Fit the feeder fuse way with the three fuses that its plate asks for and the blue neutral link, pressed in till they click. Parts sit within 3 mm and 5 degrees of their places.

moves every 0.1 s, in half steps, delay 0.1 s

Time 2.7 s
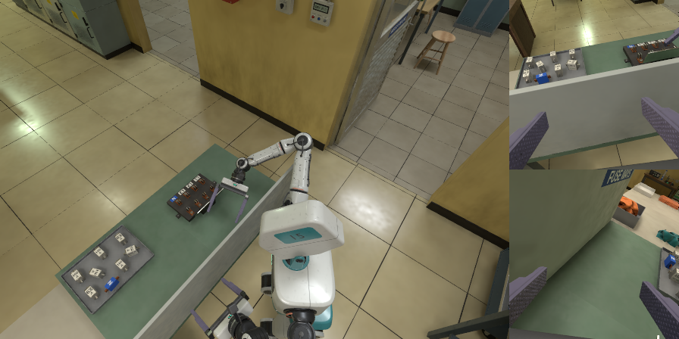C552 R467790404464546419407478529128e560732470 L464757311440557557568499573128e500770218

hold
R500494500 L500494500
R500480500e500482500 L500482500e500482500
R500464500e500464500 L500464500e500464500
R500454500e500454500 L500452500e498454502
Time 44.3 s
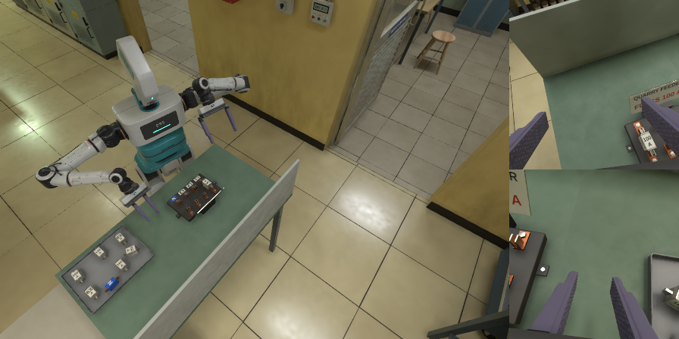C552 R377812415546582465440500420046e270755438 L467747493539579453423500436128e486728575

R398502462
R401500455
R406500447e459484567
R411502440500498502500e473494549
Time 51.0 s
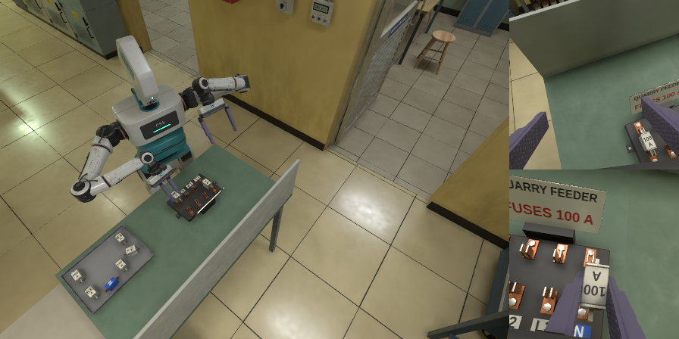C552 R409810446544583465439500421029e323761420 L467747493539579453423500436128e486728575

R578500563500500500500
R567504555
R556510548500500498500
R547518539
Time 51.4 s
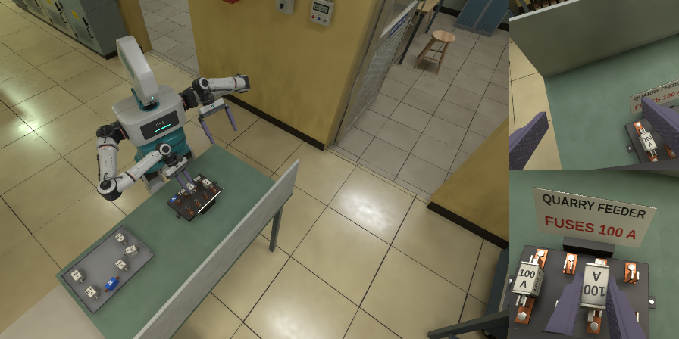C552 R424811458544583465438499421029e346762425 L467747493539579453423500436128e486728575

R538526529
R526524520
R513518512
R505508505
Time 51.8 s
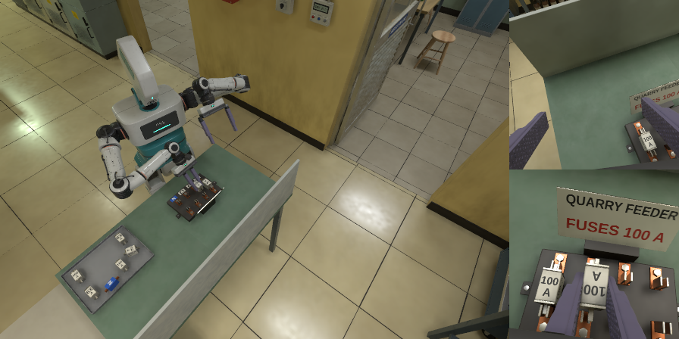C552 R430816462544583465438500421029e352764428 L467747493539579453423500436128e486728575

hold
hold
hold
R498506502500500502500
R498516502
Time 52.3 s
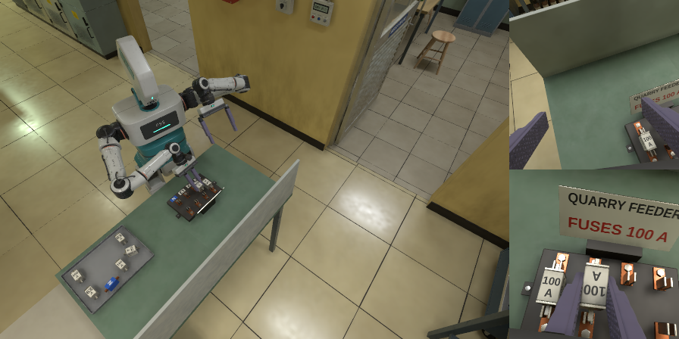C552 R430817463544583465438500421029e353765428 L467747493539579453423500436128e486728575

R498524502
R498530500500502500500
R500530500
R500528500
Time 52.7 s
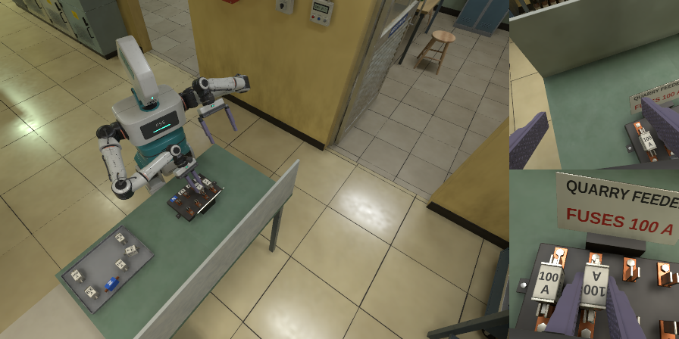C552 R430823463543583465438499422029e353769429 L467747493539579453423500436128e486728575

R500524500
R498520500
R498516500
R500514500
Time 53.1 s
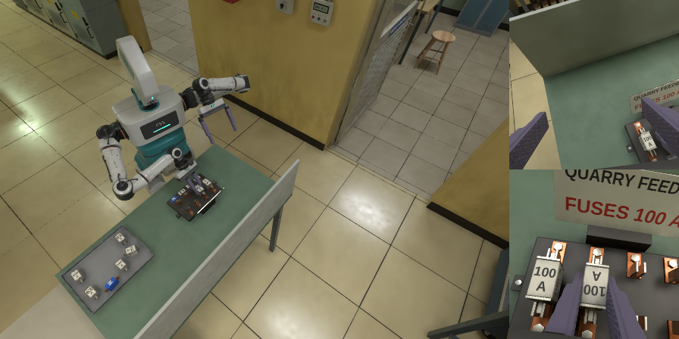C552 R430828463543583465438499422029e352771429 L467747493539579453423500436128e486728575

hold
R498508502
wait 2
R498514502
R498518502501500504500
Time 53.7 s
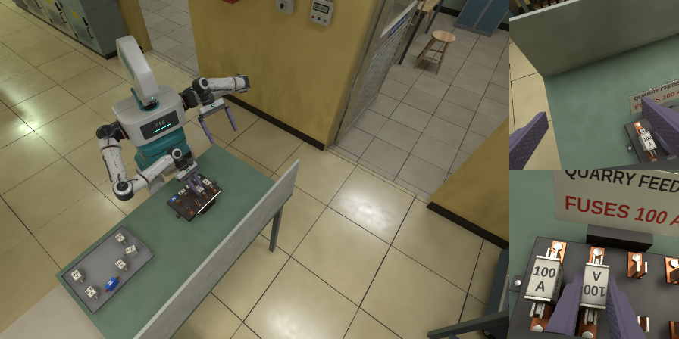C552 R430828463544582464438499422029e352772429 L467747493539579453423500436128e486728575

R498524502503500504500
R498528502
R496528501503500504500e500504502
hold
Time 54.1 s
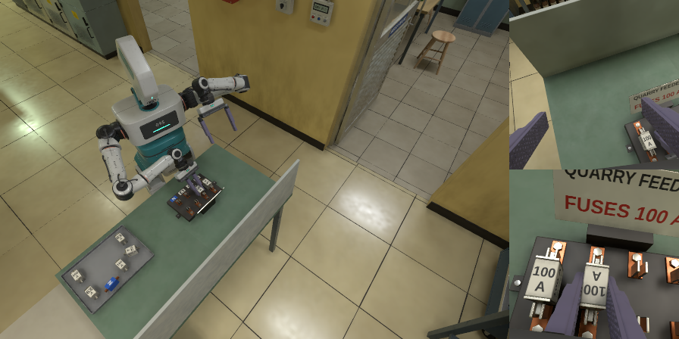C552 R430828463544583465438500422029e352771429 L467747494539579453423500436128e486728575

R498520502501500504500
R498512502
R498506502500500502500
R498500502
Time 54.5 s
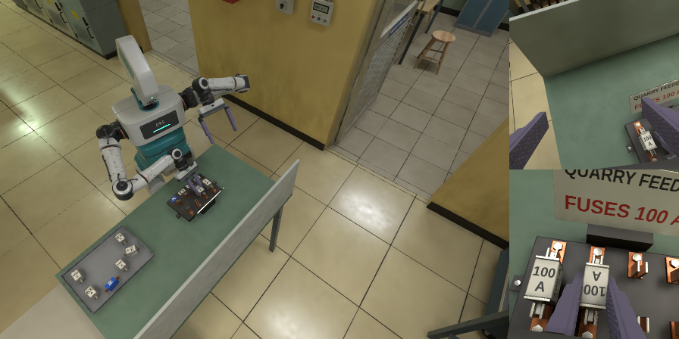C552 R430828463544583465438500422029e352771429 L467747493539579453423500436128e486728575

R498496502
R498494502
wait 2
R498496502500500502517
R498498502
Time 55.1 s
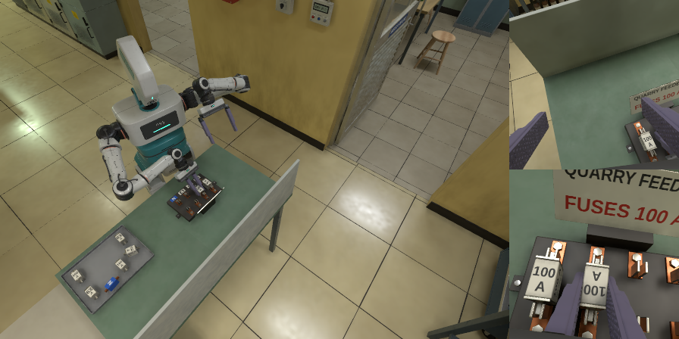C552 R430828463544583465438500422029e352771429 L467747493539579453423500436128e486728575

R498498500500502502500
hold
hold
R500500500
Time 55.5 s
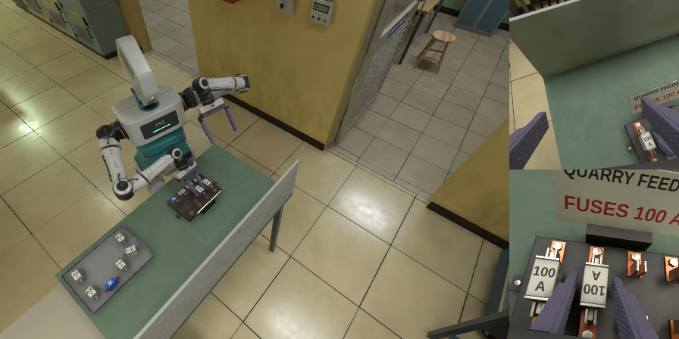C552 R430828463543583464437499422046e353771429 L467747493539579453423500436128e486727575

R500494502
R500484502
R498466502
R496448501
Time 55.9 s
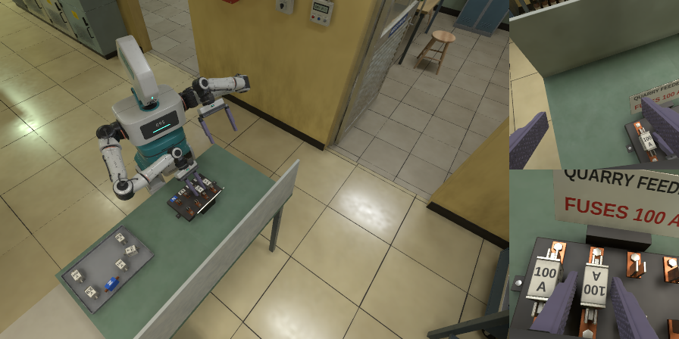C552 R430826463543583464437499422046e353769429 L467747493539579453423500436128e486728575

R489438492500506500500
R480436483500514500500
R470458468500524500500e493466491
R464484455500532500500e489456490
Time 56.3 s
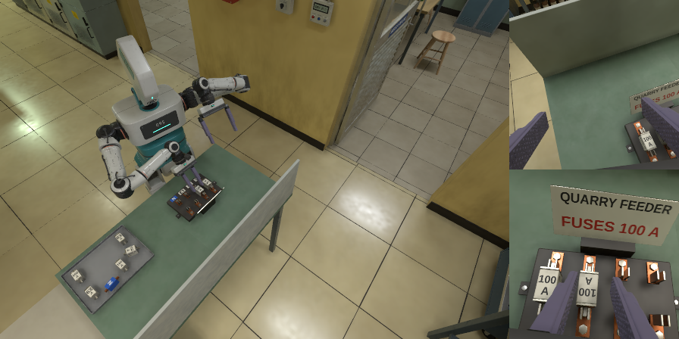C552 R427813461541583462432500427046e352762428 L467747493539579453423500436128e486728575

R458498450500536500500e483448488
R456498448500538500500e481462489
R456500448500538500500e483466492
R458500448500536502500e483454494
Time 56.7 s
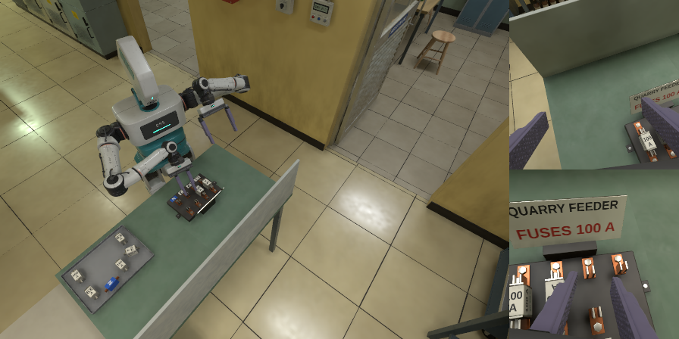C552 R418812450529583452415500448046e348753425 L467747493539579453423500436128e486728575

R458500450500536502500e484456496
R456498450500538500500e480462495
R456500452500538500500e480470495
R456500452500536500500e478482495
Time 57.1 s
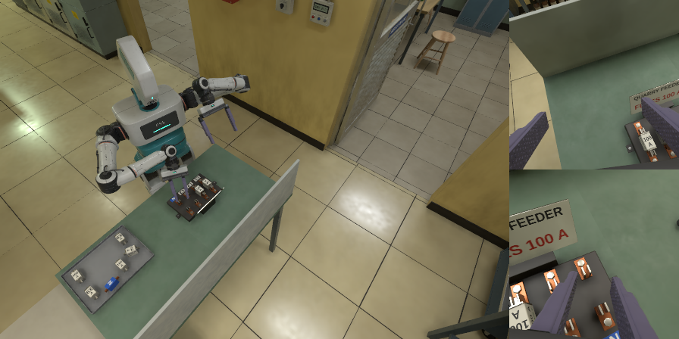C552 R410812440516583447405500470046e345746424 L467747493539579453423500436128e486728575

R456500452500536502500e480476497
R456500452500536502500e478476497
R458500452500536500500e478482497
R456500452500536500500e480478499
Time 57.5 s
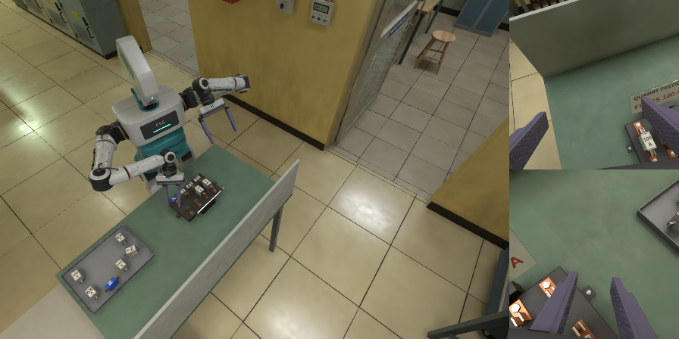C552 R400812430501583444400499497046e340741423 L467747493539579453423500436128e486728575

R456500454500536500500e480480499
R456500454500538500500
R458500454500538500500
R457500456500536502500
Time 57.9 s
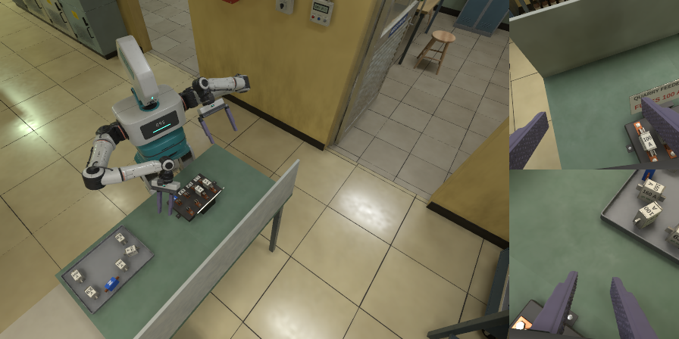C552 R389812418484583447404499529046e334739422 L467747493539579453423500436128e486728575

R457500456498536502500e484486500
R455500456498536500500e484480502
R457498456500536500500e480490499
R459498456500536500500
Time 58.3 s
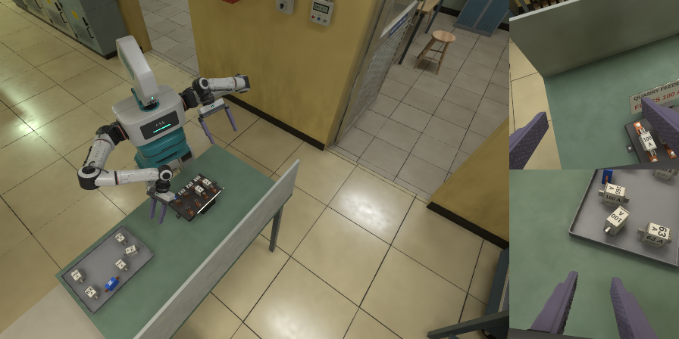C552 R381812409471583452414500551046e331737422 L467747493539579453423500436128e486728575

R457498456500536500500
R457500456500536500500
R456504454498536500500
R452508449498536500500
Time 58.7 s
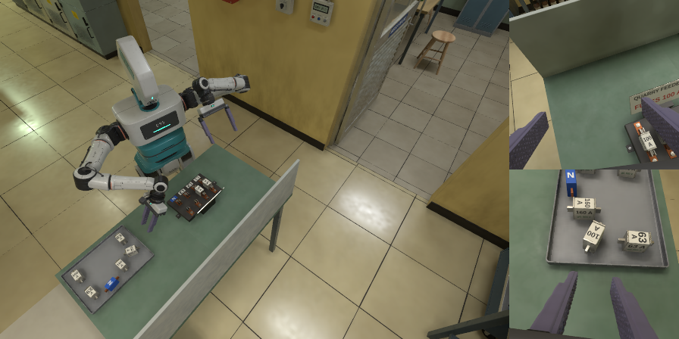C552 R371812398458583463434499575046e326738421 L467747493539579453423500436128e486728575

R449516443500532500500
R447524441500526500500
R455528448498516500500
R463526457498506502500
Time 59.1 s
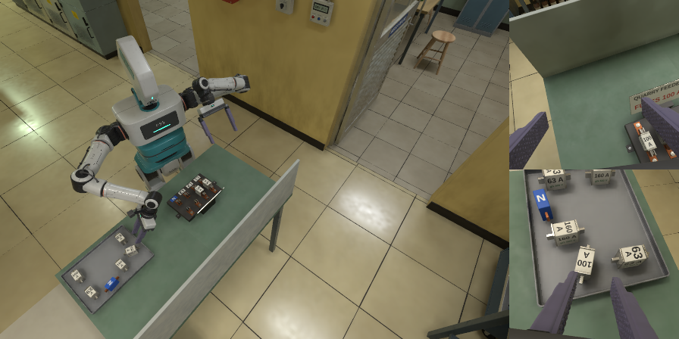C552 R360816386451583474452499588046e321742420 L467747493539579453423500436128e486728575

R478520471
R488514484500500500500
R495506493
hold
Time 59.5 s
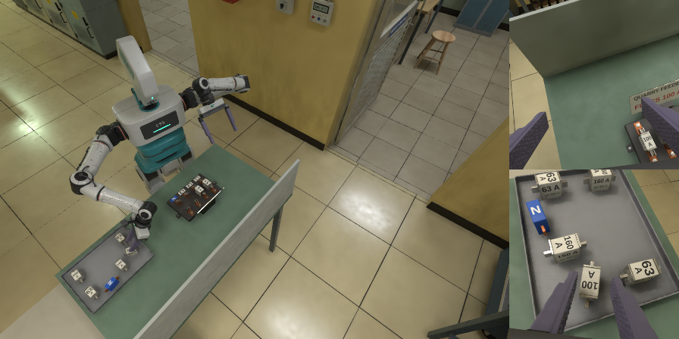C552 R356820381450583474454499589046e320744420 L467747493539579453423500436128e486728575

hold
R500504498
R499512496
R495524493498498498500
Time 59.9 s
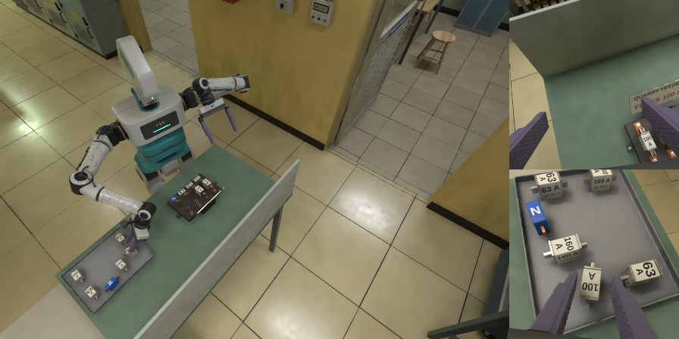C552 R355820380450583474454499589046e320744420 L467747493539579453423500436128e486728575

R493534493
R491538495
R493536493e506508499
R493534495e506508499
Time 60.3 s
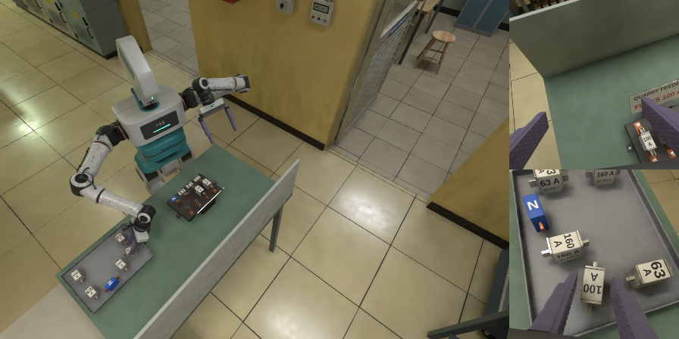C552 R354828379451583473453501588046e320747420 L467747493539579453423500436128e486728575

R496530497
R496522497
R498514498
R498508500
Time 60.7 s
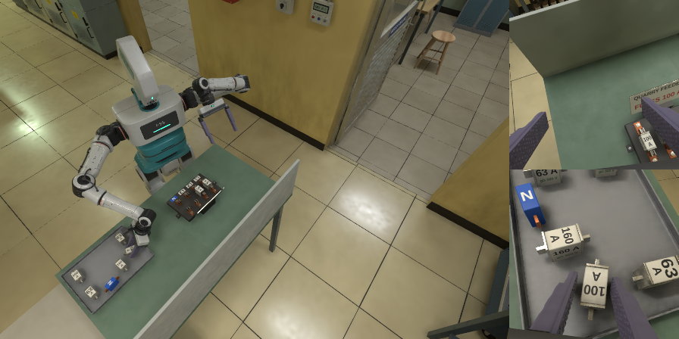C552 R353833378451583473453501588046e320749420 L467747493539579453423500436128e486728575

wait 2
R500500500500500500460
R500500500500500500460
R500500500500500500460
hold
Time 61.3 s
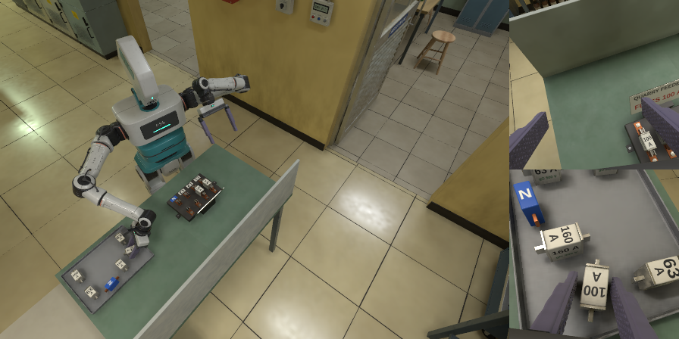C552 R352834378451583473453501588046e320749420 L467747493539579453423500436128e486728575

hold
R500500500500500500471
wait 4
R500492500
R500480500
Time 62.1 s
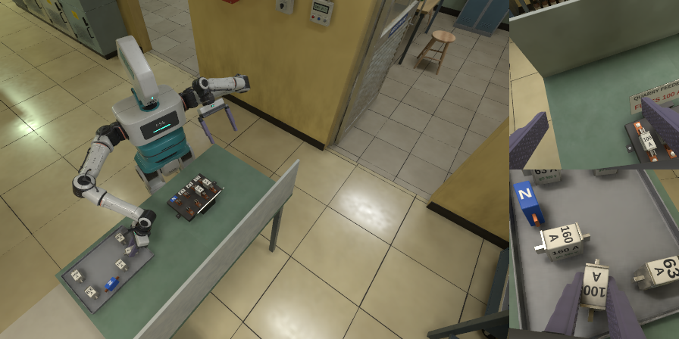C552 R352834378451583473453500588029e320749420 L467747493539579453423500436128e486728575

R502462500
R500444502
R502426502500498500500
R503418504500496500500
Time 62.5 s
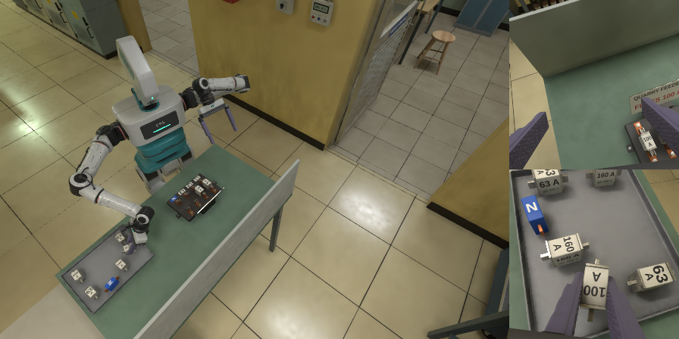C552 R352824378451583473453501588029e318746420 L467747493539579453423500436128e486728575

R516428514500486502500
R529448528500474502500
R537470537500468502500
R539488539500466500500
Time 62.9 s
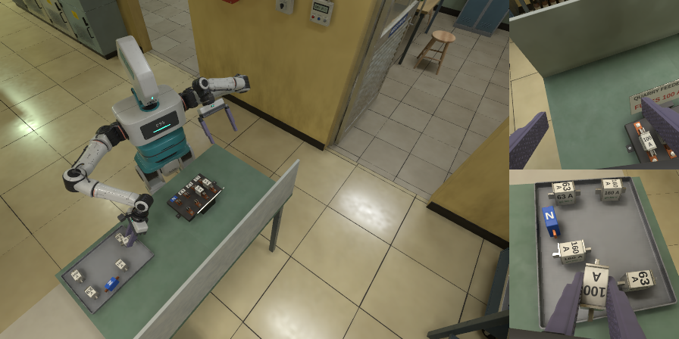C552 R357811382455583466441501580029e316740421 L467747493539579453423500436128e486728575

R541498540502464500500
R543500542502462500500e502488502
R543500542500462500500e504484503
R543500542500464500500
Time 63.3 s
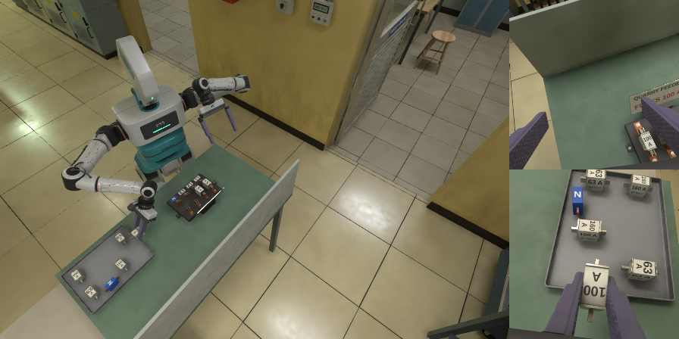C552 R366810391466583455421500561029e316737421 L467747493539579453423500436128e486728575

R543500542502464500500
R543500542502464500500
R543500544500464498500
R543500544500464500500
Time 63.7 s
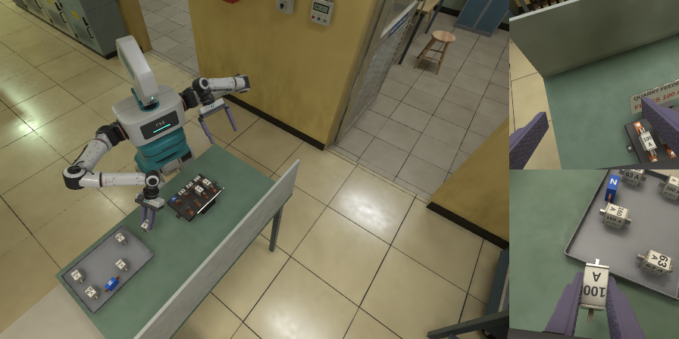C552 R376810402482583447406501534029e318736422 L467747493539579453423500436128e486728575

R545498544500464500500
R545500544502464500500
R543500544500462500500
R542500546500462500500e512490502
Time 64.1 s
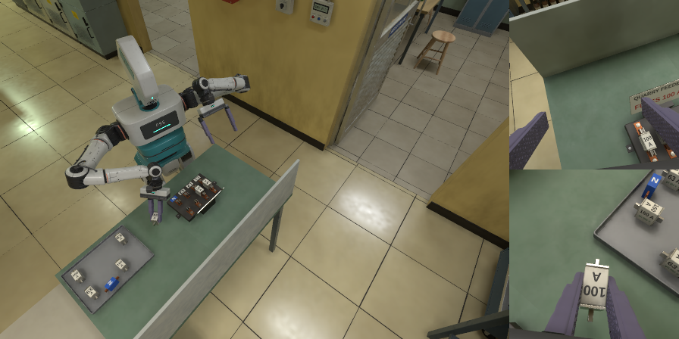C552 R386810412497583444400500506029e321735422 L467747493539579453423500436128e486728575

R544500546500464500500e516488502
R544498546502464500500
R544498546502462500500
R542498546500462498500
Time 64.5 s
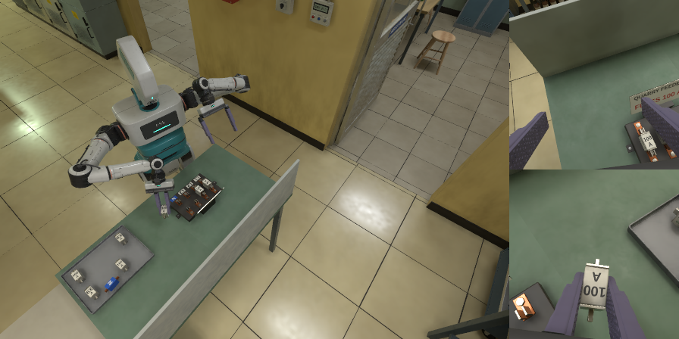C552 R396810422512583446402500478029e324734422 L467747493539579453423500436128e486728575

R542500546500464498500
R544500548500464500500e520494503
R544500548500464500500e518492502
R542500548500464500500e516494502
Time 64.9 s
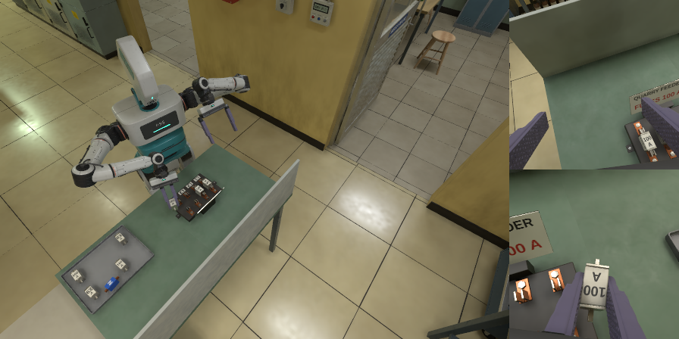C552 R405810432527583451412500452029e328733423 L467747493539579453423500436128e486728575

R542498548500462500500
R542498550500462500500
R540504550502466498500
R540510548502470498500
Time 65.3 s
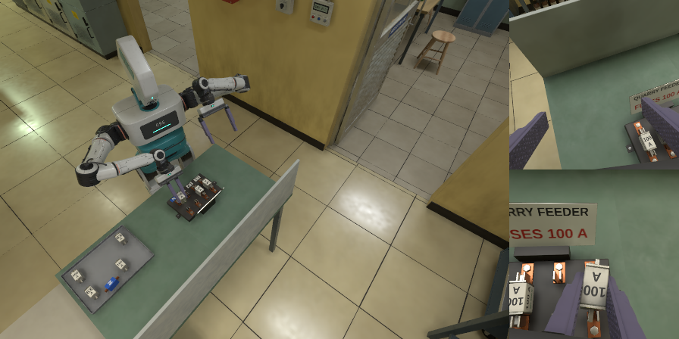C552 R414811443539583460428501430029e332733423 L467747493539579453423500436128e486728575

R537520543500476500500e534508504
R531526538500484500500e538510505
R521524525e530512504
R510518513500498500500e520510503
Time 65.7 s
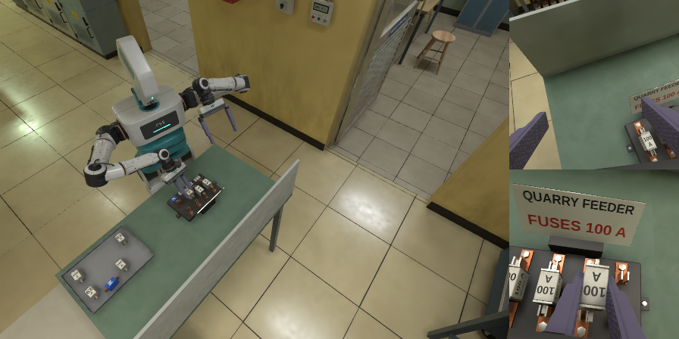C552 R421816451544583466438501422029e340736424 L467747493539579453423500436128e486728575

R503508504e508502501
hold
hold
hold
R500506500500500498500
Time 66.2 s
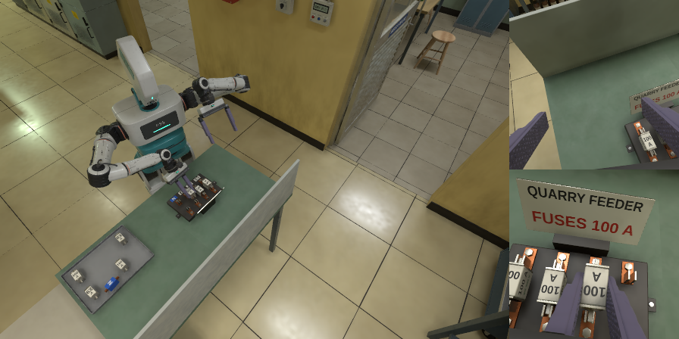C552 R421817451544583466438501422029e341736424 L467747493539579453423500436128e486728575

R500516500
R500526500
R500530498
R500530500
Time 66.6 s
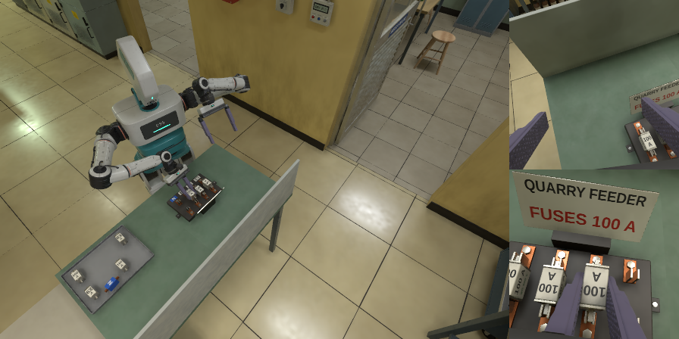C552 R421822451545583466438501421029e341740424 L467747493539579453423500436128e486728575

R500528500
R500524500
R500520500
R500516502
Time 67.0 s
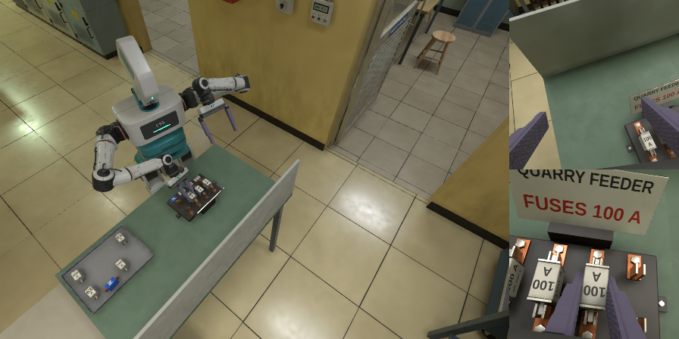C552 R421827451545583466438501422029e342743424 L467747493539579453423500436128e486728575

R500512500e508502503
R500508500
hold
hold
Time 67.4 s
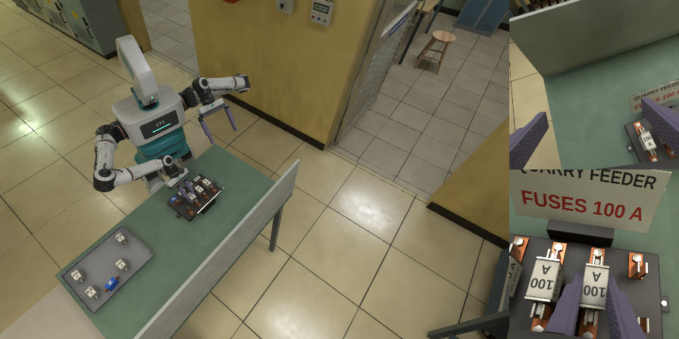C552 R421828451545582466438501422029e343744424 L467747494539579453423500436128e486727575

hold
R498514502
R498518502502500502500
R500524502
R500528502504500503500
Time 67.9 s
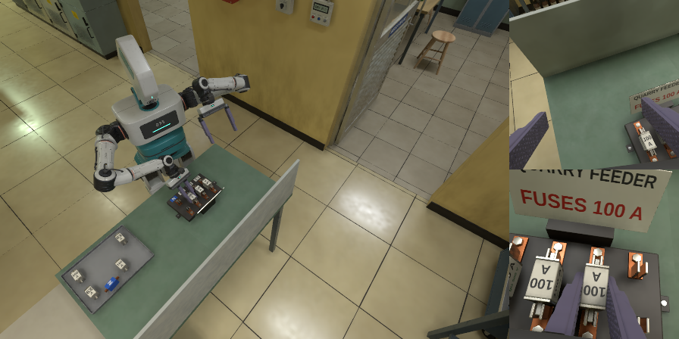C552 R421828451544583465438501422029e344744424 L467747494539579453423500436128e486727575

hold
hold
R498520502
R500512502502500500500
R500506502
